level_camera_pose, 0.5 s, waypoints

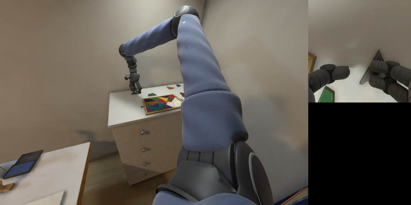R -156 409 824, 8 99 -11, -60 14 79, 34, tips 0 -29 159, 15 28 160, -15 28 160. Base. Head -51 32. Camera 433, 0 53 85, 100 0 0
R461602456508599489440514579034t500500500i500500500m500500500 B500500500 E500500

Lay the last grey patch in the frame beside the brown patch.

R459598458509600498402509520031t500501501m500499500
